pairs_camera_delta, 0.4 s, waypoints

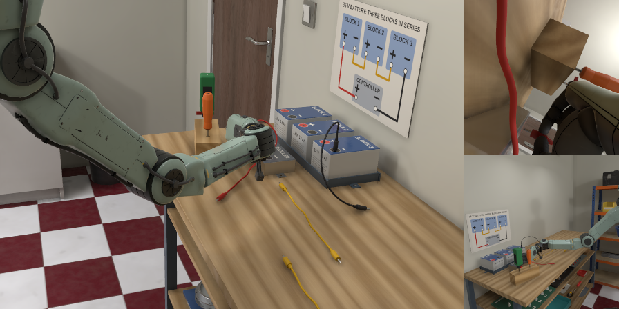R 69 -61 1641, 49 -10 87, -86 -22 46, 0, tips 23 43 129, 25 66 131, 8 55 75, -14 52 67. Base. Camera 1530, 4 -91 -40

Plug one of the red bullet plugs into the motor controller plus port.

position x=+0 y=+4 z=+4 rotation rx=+0.2 ry=-0.1 rz=+0.0 thumb thumb_x=+1 thumb_y=+9 thumb_z=-4 index index_x=+2 index_y=-11 index_z=-7 middle middle_x=+0 middle_y=+0 middle_z=+0 ring ring_x=+0 ring_y=+0 ring_z=+0
